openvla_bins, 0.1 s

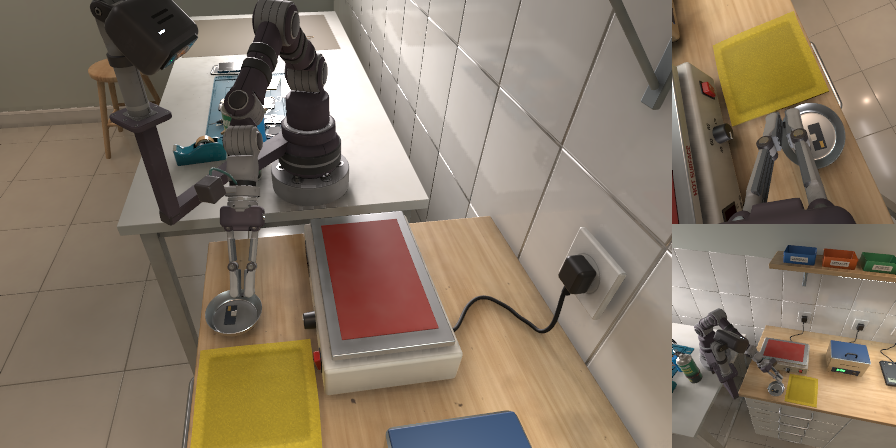R -123 79 584, 0 100 -2, -100 0 -1, 5. Camera 526, 0 -76 -65

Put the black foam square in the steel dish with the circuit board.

126 133 132 128 130 128 5
